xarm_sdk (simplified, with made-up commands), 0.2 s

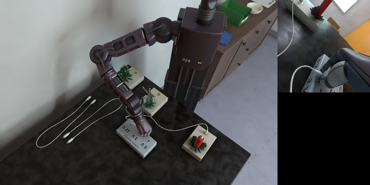R 405 -148 1053, 5 -3 -100, 52 85 1, 1, tips 13 30 104, 13 50 106, 5 37 61, -8 34 54, -18 33 49. Base. Camera 856 -52 2071, -55 -16 -82, -28 96 0
arm.set_servo_cartesian([404.8, -148.1, 1053.2, 179.7, 3.5, 148.4])
arm.set_gripper_position(6)
arm.move_thumb(12.6, 30.2, 104.4)
arm.move_index(12.9, 50.3, 106.2)
arm.move_middle(5.1, 36.5, 60.5)
arm.move_ring(-8.4, 34.0, 53.8)
arm.move_little(-17.9, 32.8, 48.8)
base.move(0.0, 0.0, 0.0)

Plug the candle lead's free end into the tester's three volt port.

arm.set_servo_cartesian([407.8, -150.4, 1061.9, 179.9, 3.6, 152.8])
arm.set_gripper_position(3)
arm.move_thumb(13.5, 41.6, 100.6)
arm.move_index(14.7, 38.0, 102.0)
arm.move_middle(5.1, 36.5, 57.7)
arm.move_ring(-8.4, 34.0, 52.6)
arm.move_little(-17.3, 32.8, 47.7)
base.move(0.1, 0.1, 0.0)
